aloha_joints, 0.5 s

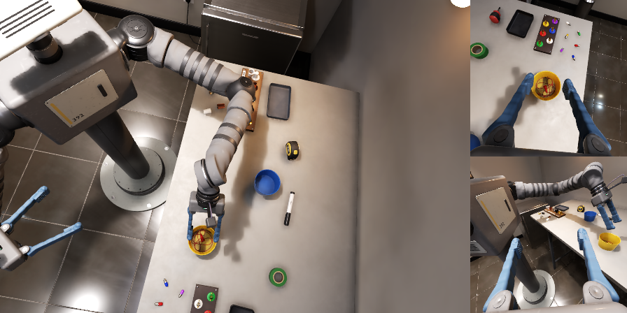R joints 20 42 19 122 -90 119 -77, 340 -225 282, -9 96 -25, 99 11 3, 124. L joints 79 31 -70 99 -134 82 -5, 636 16 155, 43 -44 -79, -72 -69 0, 66. Camera 655 -17 1054, -16 30 -94, 66 74 12
[1.372, 0.541, -1.216, 1.722, -2.332, 1.437, -0.083, 0.53, 0.354, 0.724, 0.333, 2.132, -1.566, 2.084, -1.343, 1.00]

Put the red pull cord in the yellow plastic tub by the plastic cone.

[1.264, 0.683, -1.098, 1.925, -2.370, 1.283, 0.021, 1.00, 0.355, 0.725, 0.331, 2.132, -1.567, 2.084, -1.343, 1.00]
